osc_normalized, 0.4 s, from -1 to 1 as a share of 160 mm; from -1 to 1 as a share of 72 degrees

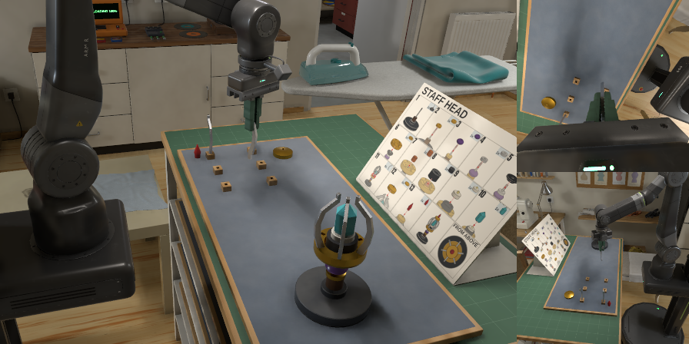R 457 53 1079, 0 1 -100, -89 -46 0, 5. Base. Camera 146 -908 1539, 28 82 -50, 95 -30 4

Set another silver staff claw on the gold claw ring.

[0.145, -0.561, 0.192, 0.002, -0.002, 0.224, 1.00, 0.000, 0.000, 0.000]
